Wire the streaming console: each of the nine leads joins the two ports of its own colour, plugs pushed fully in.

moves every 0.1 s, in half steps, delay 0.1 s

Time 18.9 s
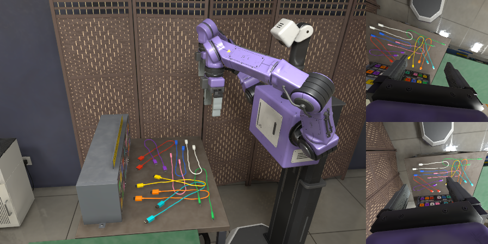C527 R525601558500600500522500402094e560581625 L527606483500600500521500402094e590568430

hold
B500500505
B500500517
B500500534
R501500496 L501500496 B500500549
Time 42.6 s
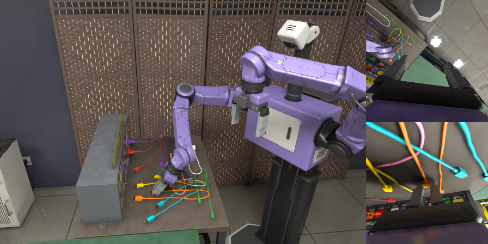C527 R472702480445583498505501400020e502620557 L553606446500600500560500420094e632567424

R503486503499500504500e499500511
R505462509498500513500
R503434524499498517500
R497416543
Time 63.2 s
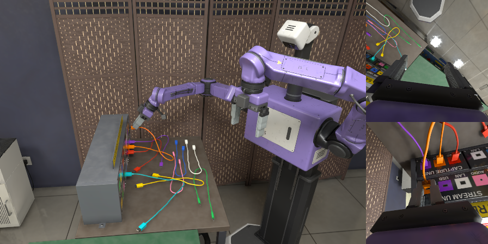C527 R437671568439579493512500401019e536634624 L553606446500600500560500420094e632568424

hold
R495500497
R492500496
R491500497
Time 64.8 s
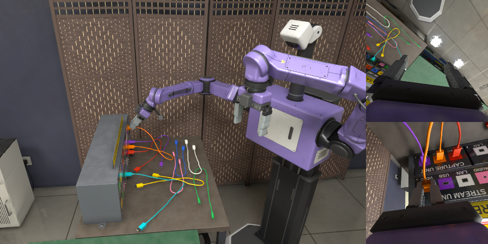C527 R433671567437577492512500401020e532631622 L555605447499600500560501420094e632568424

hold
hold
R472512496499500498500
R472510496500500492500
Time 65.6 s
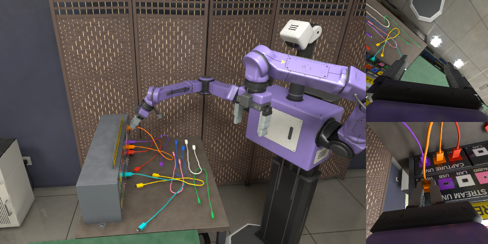C527 R433671567440580493512500401020e531631621 L555605446499600500560501420094e632568424

R500498500
R502498499500500500510
hold
hold
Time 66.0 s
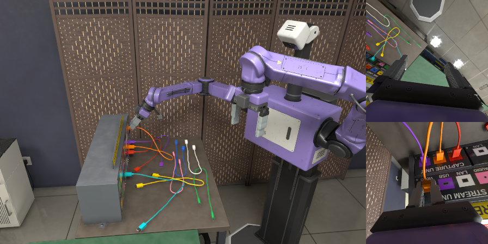C527 R433671567439579493512500401030e533632622 L553606446500600500560500420094e632568424

R503500501
R505496503
R518476505 L498500501
R536452501500498500496 L500500500
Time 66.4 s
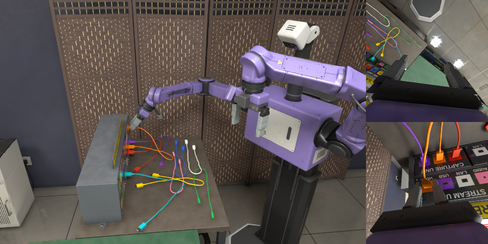C527 R433671567439579493512500401030e533632622 L553606446500600500560500420094e632568424

R556444485500484500500
R570456461500468500500
R578476440500448500500
R582490426500436500500
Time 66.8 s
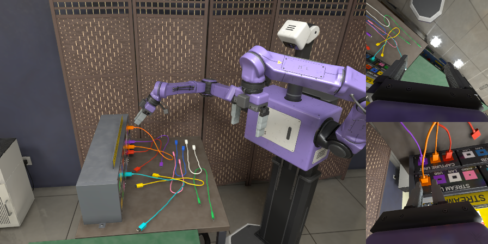C527 R442663565440579488520500402026e538635625 L553606446500600500560500420094e632568424

R586498421500430500500
R588500418500430500500
R588500420499428498500
R586504421499428498500
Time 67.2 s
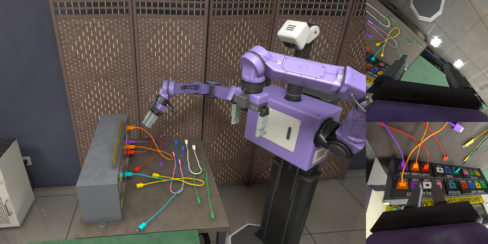C527 R456661552449579465557500418026e543639627 L553606446500600500560500420094e632568424

R575522431499428498500
R561542439499428498500
R541568451499428498500
R528588462499428498500 L500500500
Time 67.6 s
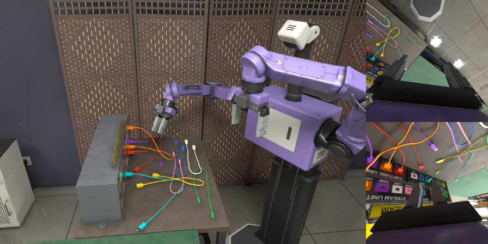C527 R470664539469579447586500450026e543639627 L553606446500600500560500420094e632568424

R518600469500430500500
R514602477500436500500
R510596484500456500500
R505584494
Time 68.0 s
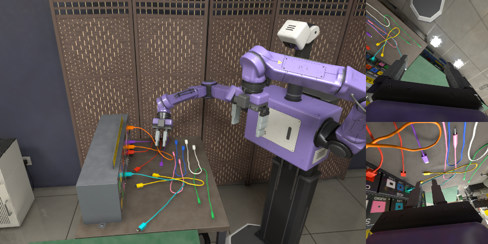C527 R474681532495579439600499491026e537637624 L553606446500600500560500420094e632568424

R504554499
hold
R500504500
hold
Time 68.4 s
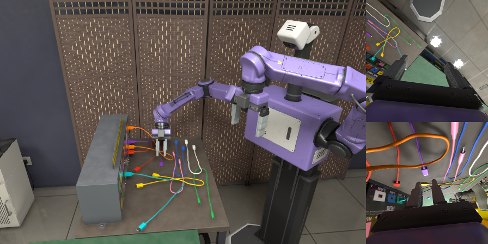C527 R474692532501579439600499500026e534635623 L553606446500600500560500420094e632568424

hold
R499522498499500503500
R499542498499498503500
R499554498
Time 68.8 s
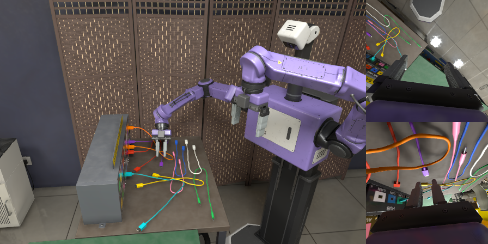C527 R474694531500579439600500500026e534635623 L553606446500600500560500420094e632568424

R499548496
R499534496
R499518498500500500474
hold
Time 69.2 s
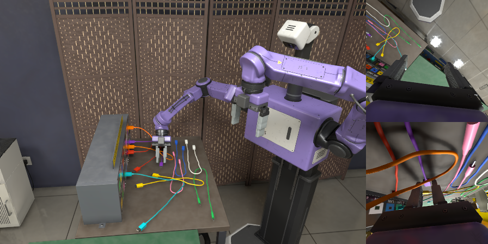C527 R474702531500579438600500501026e531633621 L553606446500600500560500420094e632568424

R502502499
hold
R501498496
R500482481
R501458462500502500500
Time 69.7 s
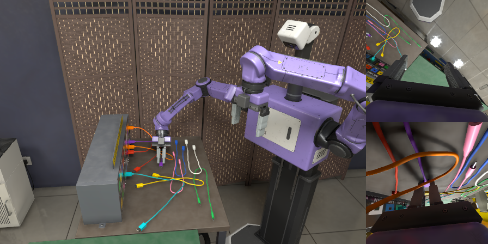C527 R474703531500579438600500501016e531633621 L553606446500600500560500420094e632568424

R495428451500516500500
R491408452500534500500
R487392458498548501500
R481388466498554501500
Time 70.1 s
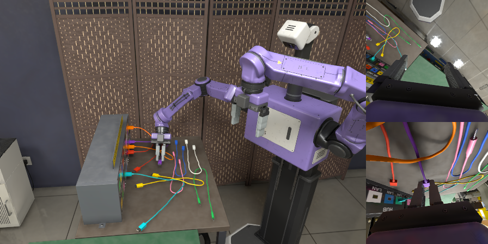C527 R473692523495579439600500492016e529632620 L553606446500600500560500420094e632568424

R474398483498560501500
R467416502500564500500
R460436521499566498500
R458448534497568499500
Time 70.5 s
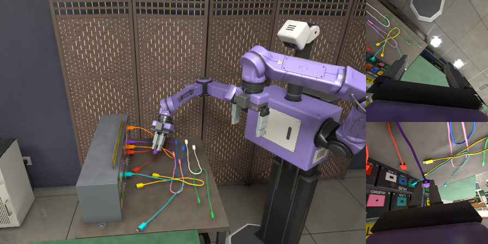C527 R469674520473579444591501458016e530631620 L553606446500600500560500420094e632568424

R455458543498568501500
R452466555500568500500
R444476574500566500500
R437484595500566500500
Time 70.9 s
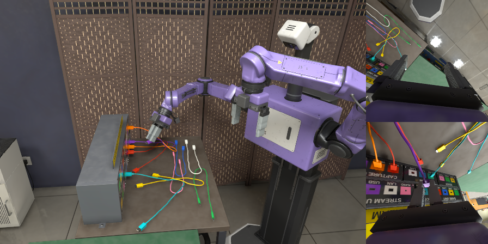C527 R461666527453578459566500425016e531631621 L553606446500600500560500420094e632568424

R433492609500564500500
R433500613500562500500
R439516599500554500500
R443534579499544498500
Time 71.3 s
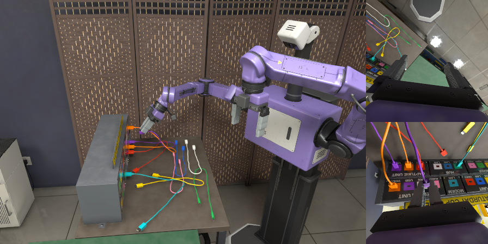C527 R450663545441578480531500405016e533633622 L553606446500600500560500420094e632568424

R449540545502526499500
R455536516
R473522500
R489510497500500500500
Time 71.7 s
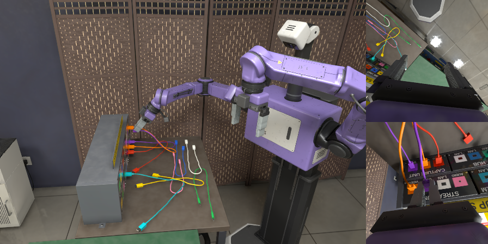C527 R440669555438578493512500401016e531631621 L553606446500600500560500420094e632568424

hold
hold
hold
R496500499
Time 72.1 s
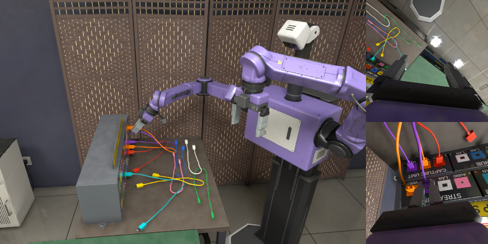C527 R438670555438578493512500401016e530631620 L553606446500600500560500420094e632568424

R492500500
R487500500
R487500498
R482500497499500503500
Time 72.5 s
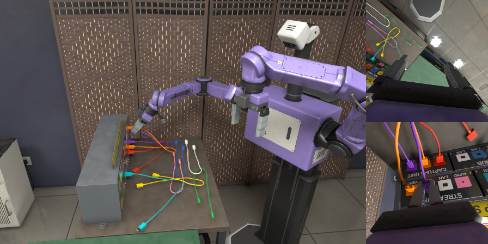C527 R437671555438578493512500401016e529630620 L553606446500600500560500420094e632568424

R480500498
R479502498499500498500
R474504498500500494500
R470508497501500502500
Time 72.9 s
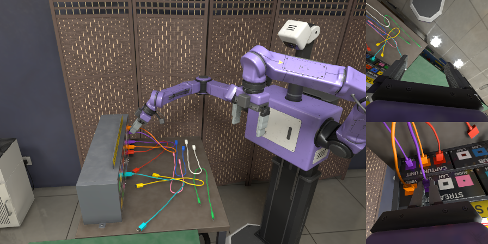C527 R435671555439579492512499401016e528629619 L553606446500600500560500420094e632568424

R465512496498500513500
hold
R475512500497500511500
hold
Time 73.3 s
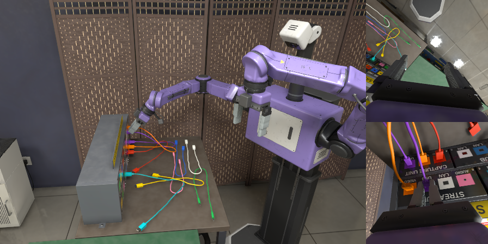C527 R434671555437578492512499401016e527628618 L554605446499600500560501420094e632568424

hold
hold
R485504500500502500500
R496500501501502496500
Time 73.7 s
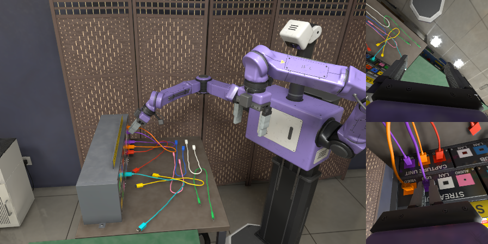C527 R434671555436577492512499401016e527628618 L554605446499600500560501420094e632568424

R501498502501500496500
R503498501501500497510
hold
hold
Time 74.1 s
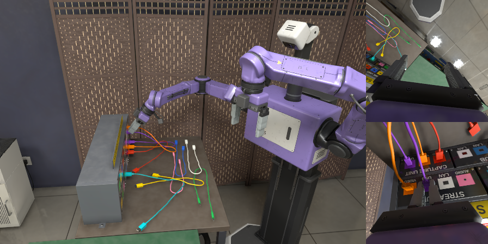C527 R434671555439579492512500401024e527628618 L552606446500600500560500420094e632568424

R503500501
R504496501
R518476503
R535454497
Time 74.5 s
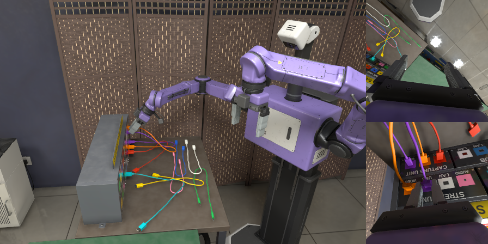C527 R434671555439579493512500401026e527629618 L553606446500600500560500420094e632568424

R554448479500506500500
R564458451500512500500
R568476422500520500500
R567490406500524500500
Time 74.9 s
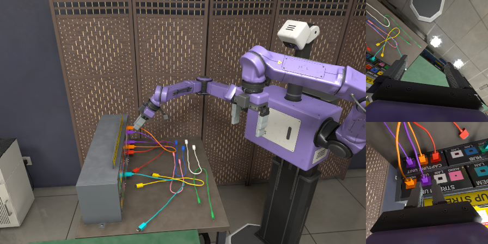C527 R442663552438578494509500400026e529629620 L553606447500600500560500420094e632568424

R566500398500526500500
R566502396499526498500
R568500397499526498500
R568498397499526498500
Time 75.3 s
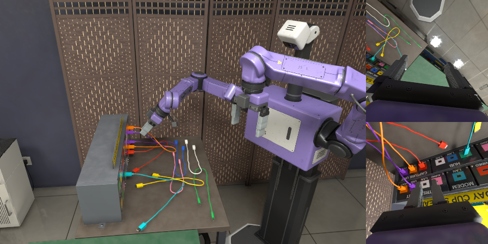C527 R454662534438578504493500400026e519620610 L553606446500600500560500420094e632568424

R568502397500526500500
R563510401500526500500
R551542421500520500500
R535578445499514498500e474494418
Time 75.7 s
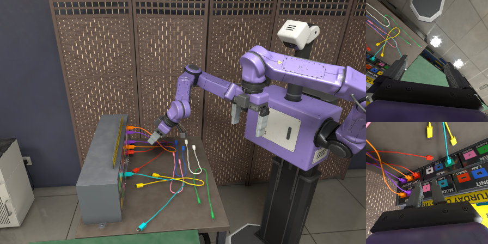C527 R466662516440578514477500403026e510606590 L553606446500600500560500420094e632568424

R519608473e477526446
R508618491e480540464
R502608499e485540478
R501588502
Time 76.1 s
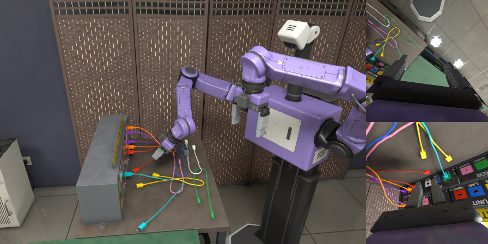C527 R470678508441579518471501404026e506607577 L553606446500600500560500420094e632568424

R500552500
hold
R500504500498500501500
hold
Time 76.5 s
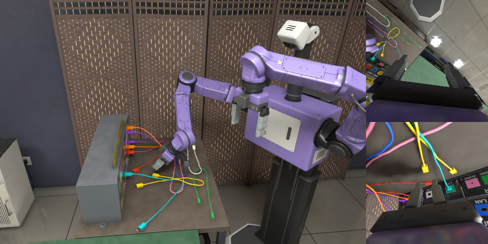C527 R470690508441579518471500404026e504611575 L553606446500600500560500420094e632568424

hold
R500526500499500498500
R500552500498502494500
R498566501
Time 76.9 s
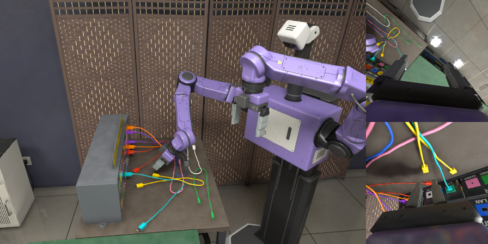C527 R470691509441579517471499404026e504612575 L553606446500600500560500420094e632568424

R494558502499502496500e493530485
R496538501
R498520501
hold
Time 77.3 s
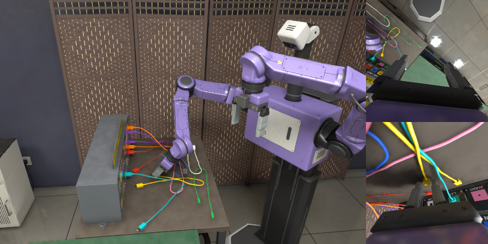C527 R470702509444581518470500405026e503616572 L553606446500600500560500420094e632568424

R503502501
hold
R500500500500500500474
hold
